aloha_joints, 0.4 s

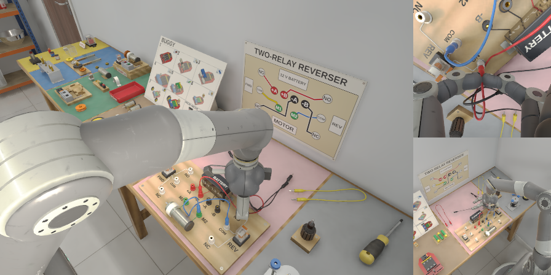R joints 49 30 45 100 -44 70 -52, 581 -137 913, 0 0 -100, 80 60 0, 0, tips 0 -12 156, 30 120 161, 0 9 159, -30 118 162. Torso joints 650. Base. Camera 212 -388 1553, 52 54 -66, 70 -72 -3
[0.859, 0.525, 0.782, 1.750, -0.762, 1.222, -0.910, 0.00, 0.000, -0.012, 0.156, 0.030, 0.120, 0.161, 0.000, 0.009, 0.159, -0.030, 0.118, 0.162, 0.650, 0.000, 0.000, 0.000]

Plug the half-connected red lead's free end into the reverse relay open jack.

[0.859, 0.525, 0.781, 1.747, -0.760, 1.230, -0.916, 0.00, 0.000, -0.009, 0.156, 0.030, 0.121, 0.160, 0.000, 0.002, 0.157, -0.030, 0.116, 0.163, 0.649, 0.000, 0.000, 0.000]
